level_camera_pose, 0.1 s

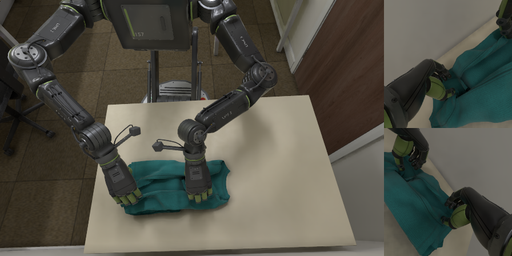R -214 709 128, 5 99 -11, 46 -12 -88, 29, tips 15 25 125, 21 69 125, 4 69 125, -12 69 122, -27 71 109. L -26 732 134, 1 100 -5, -9 5 99, 28, tips 15 -25 125, 21 -68 125, 4 -69 125, -13 -69 122, -28 -71 109. Base. Camera 780, -4 90 44, 100 4 0
R447677282505599489546488412029t500500500i500500500m500500500r500500500l500500500 L494683283501600495491505599028t500500500i500500500m500500500r500500500l500500500 B500500500

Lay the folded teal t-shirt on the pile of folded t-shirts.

R446677281507599486546484413032t500498500i500501500m500501500r500501500l500501500 L494682282501600493494507600031t500502500i500499500r500499500l500499500
